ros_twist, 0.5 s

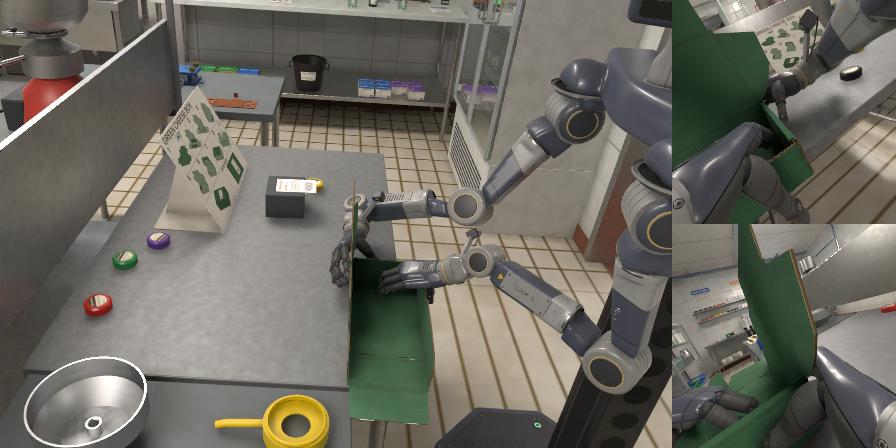R 508 -78 57, -47 79 -40, 76 59 28, 96, tips 16 -25 118, 21 107 124, 4 106 125, -13 106 122, -28 103 103. L 404 -83 15, 14 -28 -95, -95 22 -20, 96, tips 15 11 123, 14 -104 124, 3 -106 125, -13 -107 122, -28 -104 102. Base. Camera 588 967 840, 0 -85 -53, -100 -3 6

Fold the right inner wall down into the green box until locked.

right_twist: {linear: {x: 0.000, y: 0.001, z: -0.001}, angular: {x: 0.00, y: 0.00, z: 0.00}}
right_gripper: {position: 0.096}
right_thumb: {thumb_x: -0.002, thumb_y: 0.026, thumb_z: 0.004}
right_index: {index_x: 0.002, index_y: 0.000, index_z: 0.000}
right_middle: {middle_x: 0.000, middle_y: 0.000, middle_z: 0.000}
right_ring: {ring_x: 0.000, ring_y: 0.000, ring_z: 0.000}
right_little: {little_x: 0.000, little_y: 0.000, little_z: 0.000}
left_twist: {linear: {x: -0.001, y: -0.001, z: 0.000}, angular: {x: 0.00, y: 0.00, z: 0.01}}
left_gripper: {position: 0.096}
left_thumb: {thumb_x: 0.000, thumb_y: 0.000, thumb_z: 0.000}
left_index: {index_x: 0.011, index_y: -0.002, index_z: -0.001}
left_middle: {middle_x: 0.000, middle_y: 0.000, middle_z: 0.000}
left_ring: {ring_x: 0.000, ring_y: 0.000, ring_z: 0.000}
left_little: {little_x: 0.000, little_y: 0.000, little_z: 0.000}
cmd_vel: {linear: {x: 0.000, y: 0.000}, angular: {z: 0.000}}
